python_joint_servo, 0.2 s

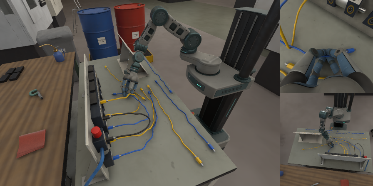R joints 67 -55 47 109 -36 -4 86, 618 -59 28, 51 49 -71, 13 -86 -50, 1, tips 0 -9 159, 10 0 160, 0 11 158, -11 0 159. Torso joints 583. Base. Camera 693 653 632, -18 -74 -65, -96 28 -6
arm.servo_j([1.169, -0.958, 0.816, 1.906, -0.622, -0.069, 1.495])
arm.gripper.move(0.001)
arm.move_thumb(0.000, -0.009, 0.159)
arm.move_index(0.010, 0.000, 0.160)
arm.move_middle(0.000, 0.011, 0.158)
arm.move_ring(-0.011, 0.000, 0.159)
torso.move(0.583)
base.move(0.000, 0.000, 0.000)

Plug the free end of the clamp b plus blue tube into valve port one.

arm.gripper.move(0.030)
arm.move_thumb(0.000, -0.026, 0.157)
arm.move_index(0.027, 0.000, 0.157)
arm.move_middle(0.000, 0.026, 0.157)
arm.move_ring(-0.026, 0.000, 0.157)
